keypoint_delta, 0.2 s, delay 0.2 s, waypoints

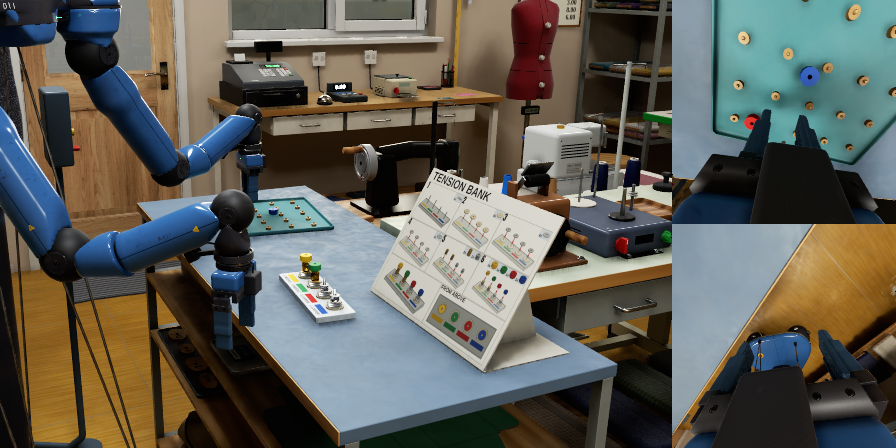R -173 605 1330, 0 100 0, -27 0 -96, 94. L -239 591 2229, 0 100 0, 41 0 -91, 37. Base. Camera 652, 0 29 96, 100 -1 0

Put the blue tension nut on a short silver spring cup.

R500500500 L552500502533501542467501455 B500500500
